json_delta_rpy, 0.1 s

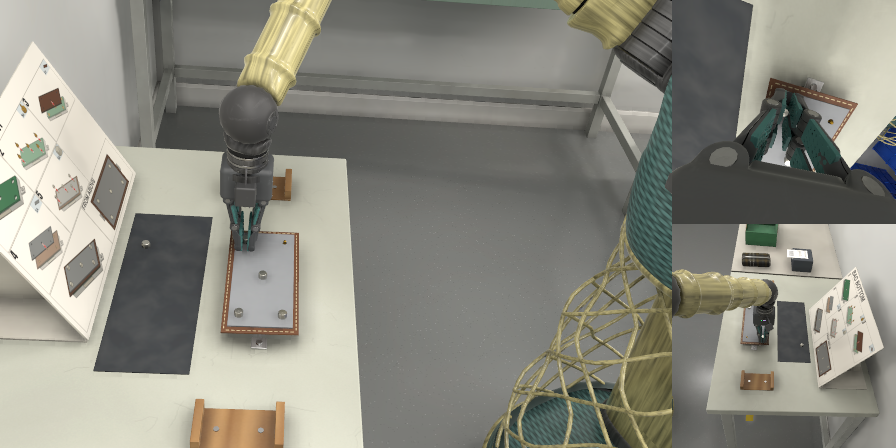R 742 -360 48, 1 0 -100, -90 43 -1, 8. Base. Camera 1141 586 918, -40 -66 -63, -89 45 9

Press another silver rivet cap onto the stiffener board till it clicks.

{"arm": {"position": {"x": -0.4, "y": 0.0, "z": 3.9}, "grip": 0.00}}
